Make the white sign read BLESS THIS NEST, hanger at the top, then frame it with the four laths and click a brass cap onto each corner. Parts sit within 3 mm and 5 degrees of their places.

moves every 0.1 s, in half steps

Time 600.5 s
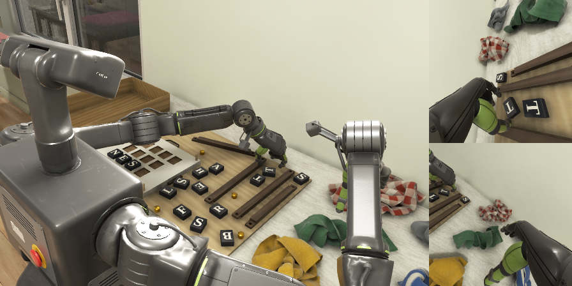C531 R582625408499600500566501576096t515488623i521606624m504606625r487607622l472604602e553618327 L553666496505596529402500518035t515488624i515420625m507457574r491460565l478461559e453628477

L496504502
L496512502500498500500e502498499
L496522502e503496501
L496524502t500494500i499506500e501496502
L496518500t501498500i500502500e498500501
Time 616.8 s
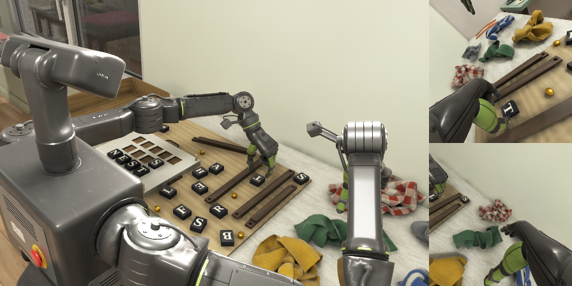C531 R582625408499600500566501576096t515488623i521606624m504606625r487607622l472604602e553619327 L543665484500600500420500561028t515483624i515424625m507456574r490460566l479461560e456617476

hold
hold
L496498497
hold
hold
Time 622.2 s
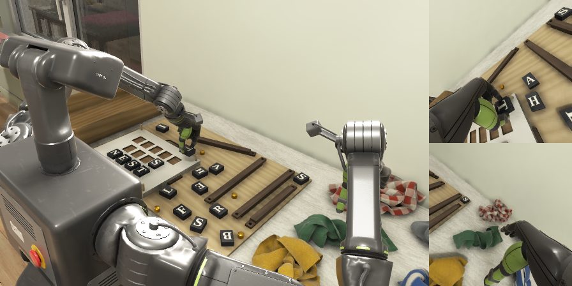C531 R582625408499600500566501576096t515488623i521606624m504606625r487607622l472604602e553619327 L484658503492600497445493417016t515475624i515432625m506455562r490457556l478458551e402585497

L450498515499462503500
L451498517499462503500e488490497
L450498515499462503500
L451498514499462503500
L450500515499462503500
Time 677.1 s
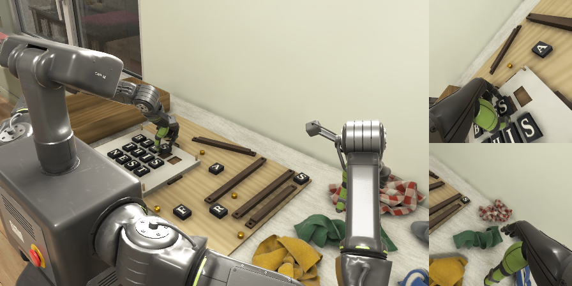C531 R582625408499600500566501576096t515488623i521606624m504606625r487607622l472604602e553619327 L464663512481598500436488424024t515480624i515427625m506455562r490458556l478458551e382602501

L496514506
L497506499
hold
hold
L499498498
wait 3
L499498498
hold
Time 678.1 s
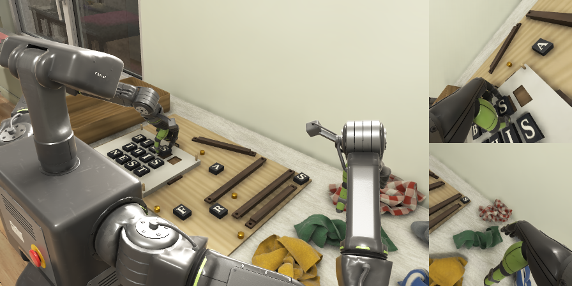C531 R582625408499600500566501576096t515488623i521606624m504606625r487607622l472604602e553619327 L464665512482598501436489424024t515480624i515427625m506455562r490458556l478458551e381603501

hold
hold
L497506499501500497500
L498510501502500495500
L504508500
L511506499501500497500
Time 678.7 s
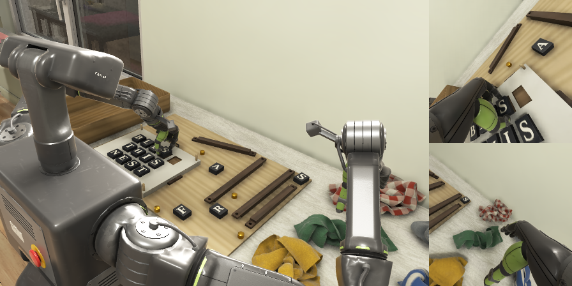C531 R582625408499600500566501576096t515488623i521606624m504606625r487607622l472604602e553619327 L465667512484599502435491424024t515480624i515427625m506455562r490458556l478458551e381604502

L504504500501500488500
L494502501499500479500t500490499i501511498r500499500
L488504499497500475500t501496500i501503500
L488506499498500477500t501500500i500498500r500501500
Lt501502500i500496500r500501500
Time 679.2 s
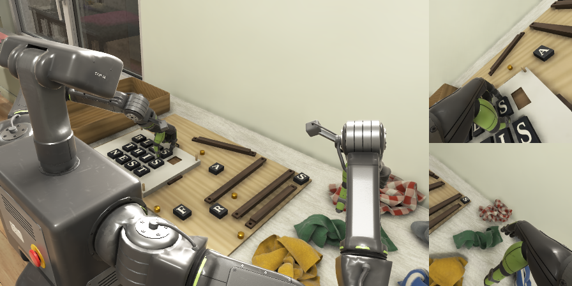C531 R582625408499600500566501576096t515488623i521606624m504606625r487607622l472604602e553619327 L465668512500600501435501424026t515482624i515427626m506455562r490458556l478458551e373608500

L497498499500500496500t500503500i500496500
L499498498
Lt500501500i500498500m500501503r500501502l500501501
Lm500501506r500502503l501503503
hold
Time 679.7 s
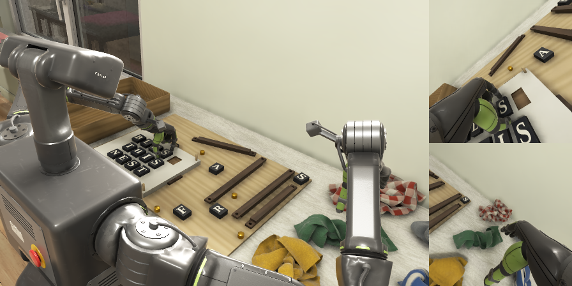C531 R582625408499600500566501576096t515488623i521606624m504606625r487607622l472604602e553619327 L465668512502600501435502424030t515484624i515423625m506456565r490460558l478460552e372609500

L496500500l501501502
Lr500500502l500500501
hold
Ll500499501
Lr500499501
Lt499501500r500499501
Rm500499500 Ll500500501
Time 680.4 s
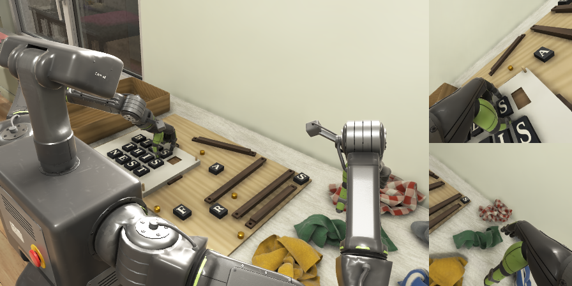C531 R582625408499600500566501576096t515488623i521606624m504606625r487607622l472604602e553619327 L465669512502600501435502424030t515484624i515422625m506456568r490459561l478460555e371609500

Ri498500500m500485500r500492501l500499501
Ri496500500m500453485r500462496l502480507
Ri495500500m501445465r502437471l505448498
Rm502457453r502446450l507437471
Ri498500500m502482464r502473451l505458452
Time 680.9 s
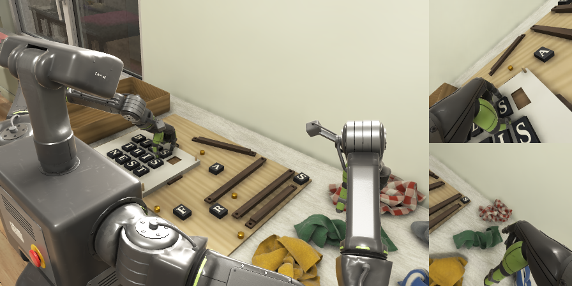C531 R582625408499600500566501576072t515488623i516604624m505546585r489541584l478543590e553619327 L465669512502600501435502424030t515484624i515422625m506456568r490459561l478460556e371609500

Rr501495472
Rm501499494l500500482
hold
R497502508t500511501i500489501r500500499l501500498 L498492501
R497508521498502501500 L498478501
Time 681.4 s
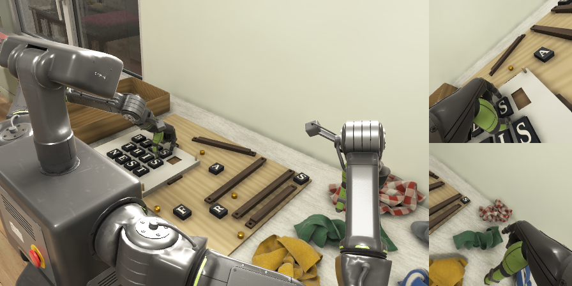C531 R582626409499600500566501575063t515493624i516599625m507544574r490540567l479538560e553619328 L465668512502600501435502424030t515484624i515422625m506456568r490459561l478460556e371609500

R497518546t500514501i500486501 L486460502m500501502r500500501l501500501
R496528571500504500500t500512500i500487500 L463448502m500501504r500500502l501500502
R492536586t500513500i500488500 L438446505m500500504l501501502
R493538592501504497500t500512500i500489500m500500499r500500499l500501499 L415454507m500500503r500500502l500500502
R493538592501506497500t500504500i500497500m499500500 L401460510499500503500m500500502r500500502l500500502
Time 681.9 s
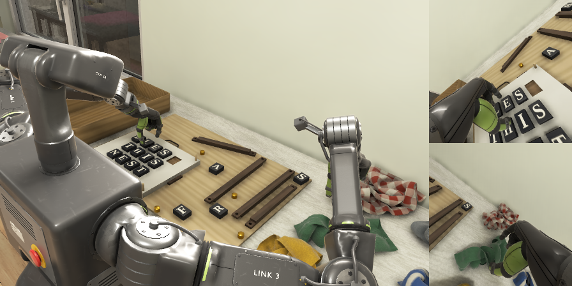C531 R581635430499600499568501573035t515512624i516580625m506544574r490540566l479539560e557623344 L449655514502600501435502424030t515484624i515422625m506457573r490459564l479461558e358608494

R493540592t500512499i500487499m500500499r500500499l500500499 L398464509r500500502
R495540591502504499500t500499500i500502500m500500501l500499500 L400464508m500500501
R497540590502504499500t500498500 L400464508
R497540590500506500500r500500501l500500501 L400462508499502503500
R498540592500506500500t500498500 L400462508
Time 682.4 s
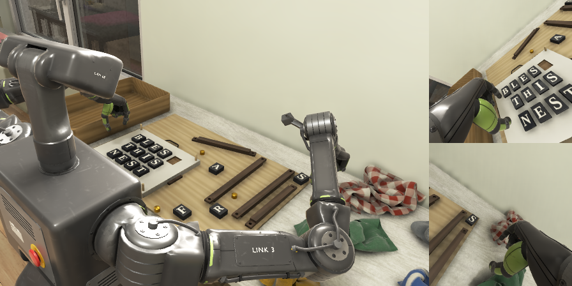C531 R580647456498600499572502570035t515512624i516581625m506544575r490540566l478539560e555626366 L422646516501600501434501425030t515485624i515422625m506457574r490459565l478461559e336616477

R498540592502504499500 L404466508e457538443
R497540590502504499500 L415468507e472534456
R497540590502504499500m500500499 L436474504499500503500e481524469
R497540590502504499500 L459482502e490514483
R499540580502504499500 L478490500
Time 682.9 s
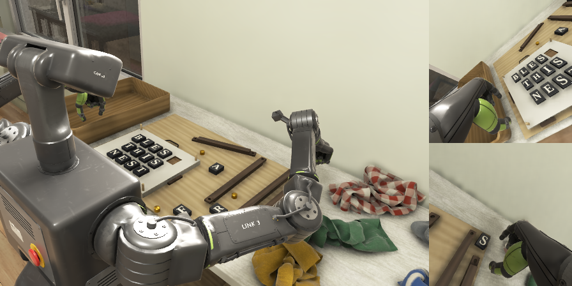C531 R578659481498600499574502567036t515512624i516582625m506544574r490540566l478539560e547627389 L403640518500600500434500425030t515485624i515422625m506457574r490459566l478461559e328623466

R499538563501504497500
R500534538
R501528515
R502516499
R502506495
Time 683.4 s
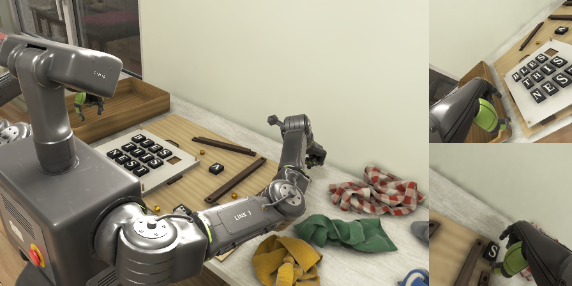C531 R578666489499600499575501566036t515512624i516582625m506544574r490540566l478539560e541628399 L403639518500600500434500425030t515485624i515422625m506457574r490459566l478461559e328624466

hold
hold
hold
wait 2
R503496496 L503496496
hold
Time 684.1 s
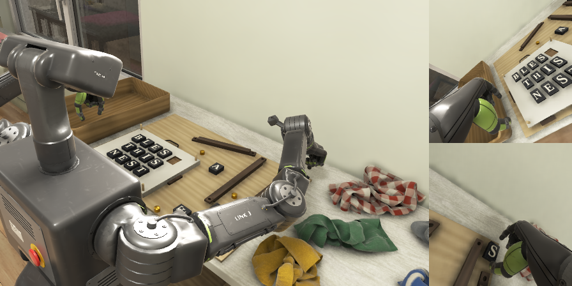C531 R579666488499600499575501566036t515512624i516582625m506544574r490540566l478539560e541628399 L403639518500600500434500425030t515485624i515422625m506457574r490459566l478461559e328624466

R503498496 L503496496
hold
hold
R499506498501500502500
R496516497501502502500
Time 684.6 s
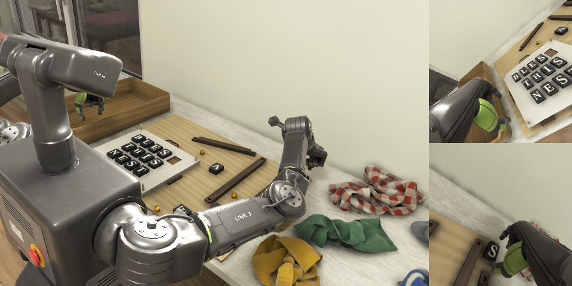C531 R579668488498600500575501566036t515512624i516582625m506544574r490540566l478539560e541628399 L403639518500600500434500425030t515485624i515422625m506457574r490459566l478461559e328623466

R496524497
R499526498t500506500i500494500
R501520497t500502500i500498500
R499510498t500507500i500494500m500500499r500500498l501500499
Rt500504500i500495500m500500501r500501500
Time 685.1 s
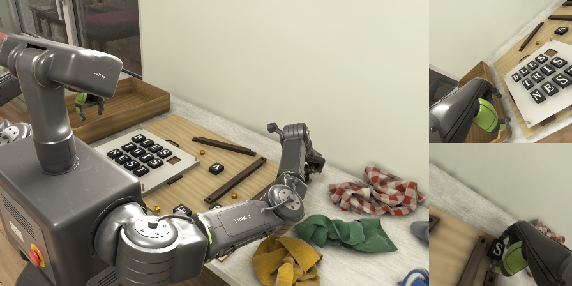C531 R578673488498600500576501565028t515517624i516577625m506544574r490540566l479539560e540631398 L403639518500600500434500425030t515485624i515422625m506457574r490459566l478461559e328623466

Rm500500501
R501498497t500503500i500495500m500500501r500500501
Ri500497500
R501496497t500508499i500493499m500500498r500500498l500500499
R499488498t501514497i501488497m500500497r500500497l500500497
R499476498t501514497i501487497m500500497r500500497
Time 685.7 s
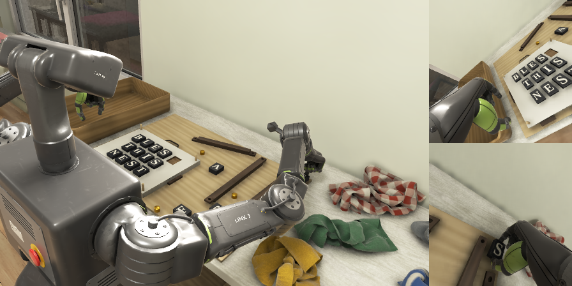C531 R578672489498600500576501565023t515520624i515573625m506544572r490540564l479539557e540631399 L403639518500600500434500425030t515485624i515422625m506457574r490459566l478461559e328623466

R496456497t501515497i502485497m500500497r500500497
R490444498m500500497r500500497l501501498
R470442501498498501500m500500497r500500497l501501498
R445448506i501485497m500500497r500500497l501501498
R418462510496496500500m500500497r500500497l500500498e490498511
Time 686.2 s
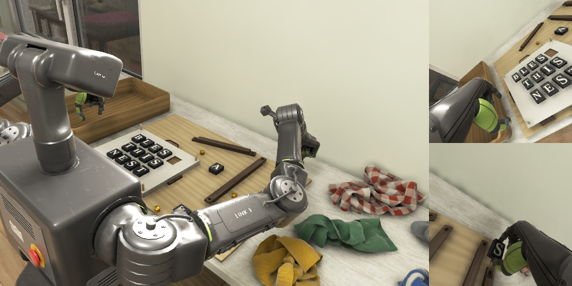C531 R570658490498600499575502566023t515520624i515573625m506544568r490540560l479540554e541625399 L403639518500600500434500425030t515485624i515422625m506457574r490459566l478461559e328623466

R401480512496496500500
R392492514496496500500m500500497r500501497l500500498e485498520
R390496515493496499500e482486522
R392496514493496499500
R390498515494496501500m500501498r499501499l500501499
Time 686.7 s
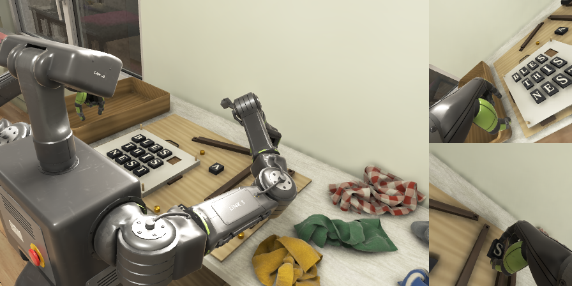C531 R540657494500600493572505569023t515520624i515573625m506544564r490541557l479540552e537624405 L403639518500600500434500425030t515484624i515422625m506457574r490459566l478461559e328623466

R390498515496496500500
R390498515496494500500
R392496514494494501500r500502499l500501499e455480541
R391498512494496501500e452468543
R389498513495496498500e448456540
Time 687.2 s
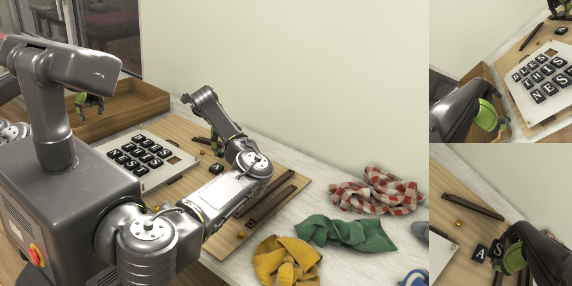C531 R509657498500599487569509572024t515520624i515573625m506545563r490543556l478542551e525620415 L403639518500600500434500425030t515485624i515422625m506457574r490459566l478461559e328623466

R390498515495496498500e440448542 Le500500500
R392496514496496500500e432444539
R393500513494496501500e422458537
R395508513496496500500e416484538
R406518512496496500500e420510532
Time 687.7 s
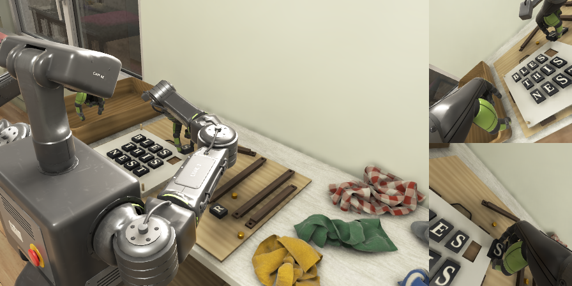C531 R480658502502598483567512574024t515520624i515573625m506545563r490543556l478542550e507609426 L403639518500600500434500425030t515485624i515422625m506457574r490459566l478461559e328623466

R435530507497496499500e441520521
R461538503e465520510
R485530501
R496518497
R501508497
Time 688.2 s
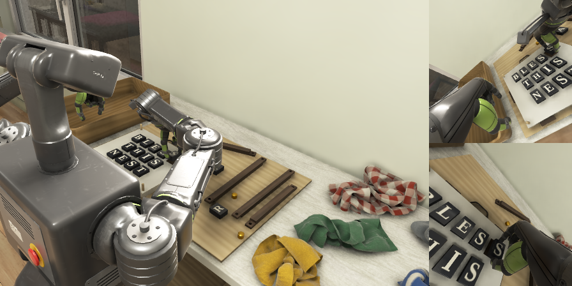C531 R472666503503598482566512574024t515520624i515573625m506545563r490543556l478542550e498613429 L403639518500600500434500425030t515485624i515422625m506457574r490459566l478461559e328623466

hold
hold
hold
R501502497t500515497
R501508497499500503500
R500506500
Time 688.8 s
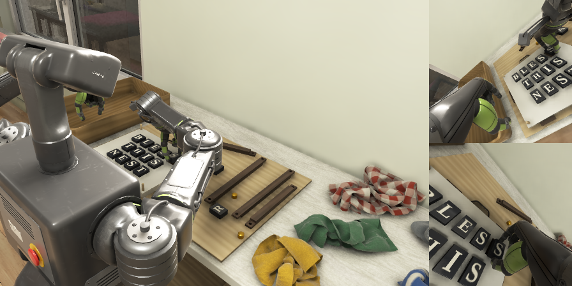C531 R472668504502598481566513574024t515520624i515573625m506545563r490543556l478542550e498614429 L403639518500600500434500425030t515485624i515422625m506457574r490459566l478461559e328623466

Re495510503
R500498500
hold
R501498497
hold
hold
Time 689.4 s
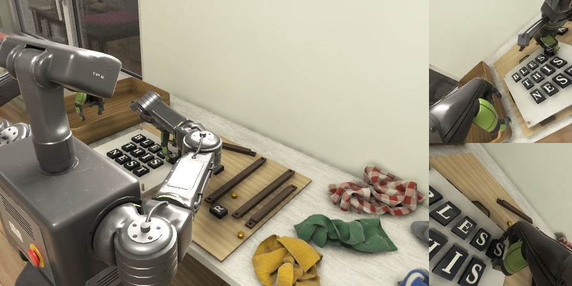C531 R472668504502598481566513574024t514520624i515573625m506545563r490543556l478542550e498616429 L403639518500600500434500425030t515485624i515422625m506457574r490459566l478461559e328623466

R500498500503502501500
R501500502505502502500
R500500500505502502500
R501500497
R501500497504500500500
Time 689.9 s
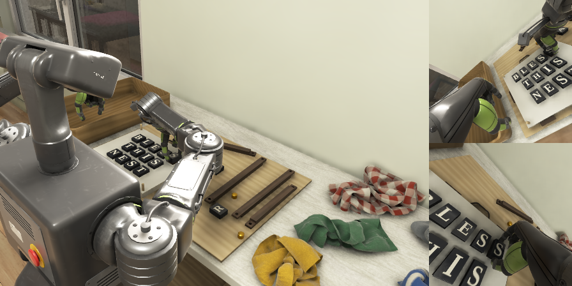C531 R472668505500599484567512574024t514520624i515573625m506545563r490543556l478542550e499616429 L403639518500600500434500425030t515485624i515422625m506457574r490459566l478461559e328623466

R500500500507500501500
R501500497512500501500
R500502496515500499500t501511498i502489498
R503504492519500502500t501504500i501496500
R501504488518500505500t500499500i500501500
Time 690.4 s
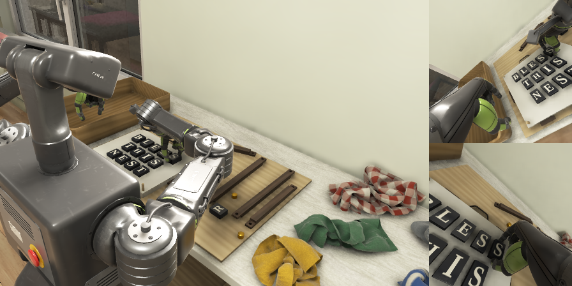C531 R472669504499600498567502575025t514519624i515573626m506545563r490543556l478542550e505617427 L403639518500600500434500425030t515484624i515422625m506457574r490459566l478461559e328623466

R500504491511500504500t500497500i500504500
R500500496t500497500i500504500
hold
hold
Rm500499505r500499502l500499501
Rm500499507r500496504l501498505 Lt500503501i501495501m500500505
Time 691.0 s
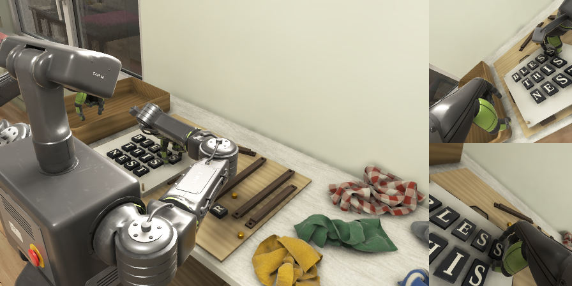C531 R472670504498600500567501575030t514516624i515577626m506545564r490543556l478542551e508618426 L403639518500600500434500425030t515485624i515422625m506457574r490459566l478461559e328623466

Rm500498507r500499505l500499504 Lt500511502i503486502m499495523
Rm500500506r500499503l501498504 Lt500520501i505481501m499471544
Rt501500500m500500504r500501505l500499504 Lt500523498i506478498m500448544
Rl501499504 Lt501517497i506486497m501445527
Rm500500502 Lm501466507
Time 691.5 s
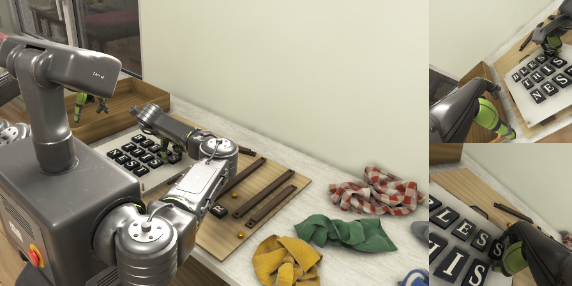C531 R472670504498600500567501575030t515516624i515577626m506543573r490541563l478539558e508618426 L403639518500600500434500425089t515509624i522398625m506411625r490459566l478461559e328623466

Rr500500502 Lm501483500
R501498497l500500501
R501496497r500499501 L504498498t500495501i500506500m500507500
R501484497r500499501 L518502500500498500500t500489502i500512501m500511500
R505470496 L537506502500496500500t499485501i500512500m500511500
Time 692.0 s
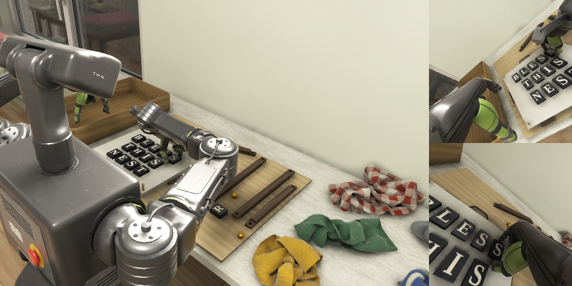C531 R472669504498600500567501575030t515516624i515577626m506543574r490540566l478539559e508617426 L405640518500600500435500424090t516507624i523403626m506403625r490459566l478461559e329623467

R521458483 L565510506500494500500t499487500i500511500m500512500
R537454467 L590514512502492499500t500490500i500511500m500512500
R559466447 L604516513502492499500t500489500i500512500m500512500
R573478434e581498452 L604516514500492500500t500488500i500511500m500512500
R579482429 L604518514500490500500t500490500i500512500m500512500
